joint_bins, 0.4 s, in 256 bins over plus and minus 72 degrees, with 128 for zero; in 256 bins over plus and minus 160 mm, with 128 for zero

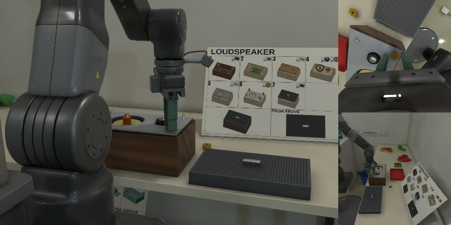R joints -2 22 110 0 48 63, 414 -50 127, 0 0 -100, -87 -50 0, 38. Torso joints 411. Base. Camera -392 -328 381, 91 32 -26, 32 -95 -1

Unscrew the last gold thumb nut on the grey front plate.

128 129 128 128 127 128 0 128 128 128 128
